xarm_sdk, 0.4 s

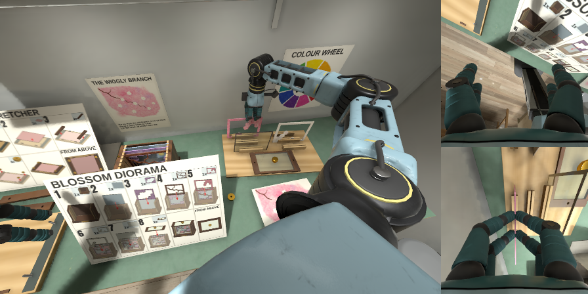R 474 -483 940, -1 0 -100, -85 53 0, 0, tips 19 -5 130, 19 8 130, -19 8 130, -19 -5 131. L 338 216 1125, 0 0 -100, 0 -100 0, 112, tips 19 66 131, 19 -66 131, -19 -66 131, -19 66 131. Base. Head -36 51. Camera 115 -46 1401, 51 -38 -78, -59 -80 0
right.set_servo_cartesian([473.6, -482.7, 940.5, 179.8, -0.4, -122.3])
right.set_gripper_position(0)
right.move_thumb(18.6, -5.3, 130.1)
right.move_index(18.6, 7.7, 130.3)
right.move_middle(-18.6, 7.8, 130.5)
right.move_ring(-18.6, -5.2, 130.7)
left.set_servo_cartesian([338.2, 215.9, 1125.2, -180.0, 0.1, 0.0])
left.set_gripper_position(850)
left.move_thumb(18.6, 66.1, 131.0)
left.move_index(18.6, -66.1, 131.0)
left.move_middle(-18.6, -66.1, 131.0)
left.move_ring(-18.6, 66.1, 131.0)
base.move(0.0, 0.0, 0.0)
head.move(-36.4, 50.7)

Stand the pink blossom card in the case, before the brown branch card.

right.set_servo_cartesian([472.8, -482.5, 1009.7, 179.8, -0.4, -122.3])
right.move_thumb(18.6, 19.7, 112.1)
right.move_index(18.6, -31.3, 99.3)
right.move_middle(-18.6, -29.2, 100.5)
right.move_ring(-18.6, 33.8, 97.7)
left.set_servo_cartesian([338.0, 215.9, 1125.2, -180.0, 0.0, 0.0])
base.move(0.0, -0.1, 0.0)
